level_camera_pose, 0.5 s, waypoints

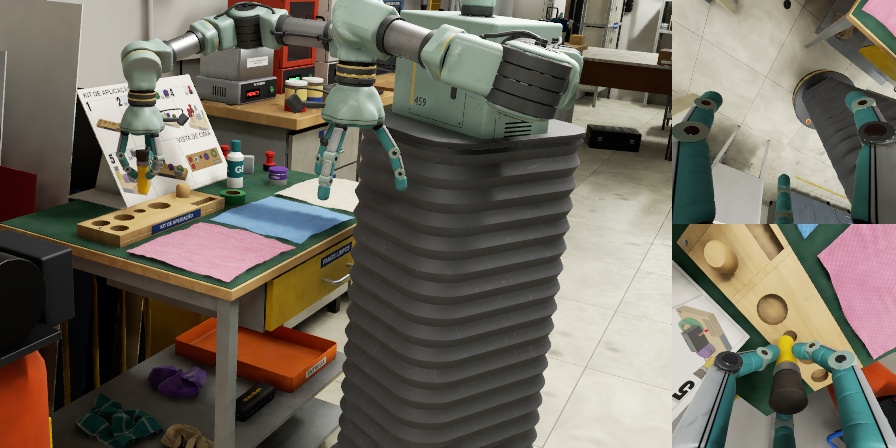R -397 465 1731, 1 100 0, -11 1 -99, 18, tips 0 -14 146, 16 9 146, -16 10 146. L 40 318 1207, 0 100 0, -55 0 84, 142, tips 0 82 147, 71 -41 147, -71 -41 147. Base. Camera 1382, 2 31 95, 100 -6 0
R401616683501600500489501401018t500500500i500500500m500500500 L510579552500600500445500584142t500500500i500500500m500500500 B500500500

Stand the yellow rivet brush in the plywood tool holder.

R400622680501600500489500401003t500509495i487493493m514494493
